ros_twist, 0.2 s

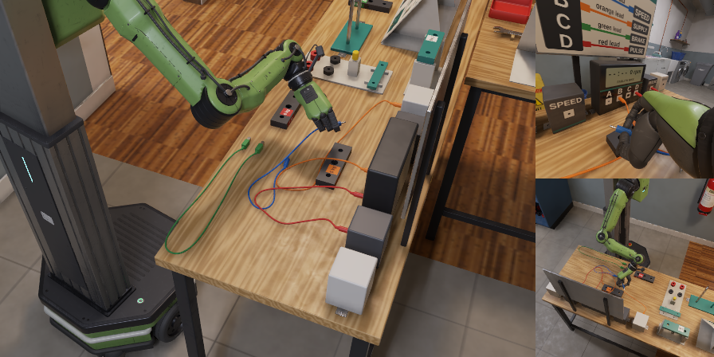R 346 -599 73, 24 -42 -87, -69 -71 16, 1, tips 18 35 106, 19 57 108, 7 45 64, -10 42 57. Base. Camera -702 -1104 1042, 58 40 -71, 56 -83 0

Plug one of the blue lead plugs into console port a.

twist: {linear: {x: 0.011, y: -0.001, z: -0.006}, angular: {x: -0.01, y: 0.02, z: 0.00}}
gripper: {position: 0.000}
thumb: {thumb_x: 0.000, thumb_y: 0.000, thumb_z: 0.000}
index: {index_x: 0.000, index_y: 0.000, index_z: 0.000}
middle: {middle_x: 0.000, middle_y: 0.000, middle_z: 0.000}
ring: {ring_x: 0.000, ring_y: 0.000, ring_z: 0.000}
cmd_vel: {linear: {x: 0.182, y: -0.001}, angular: {z: -0.05}}
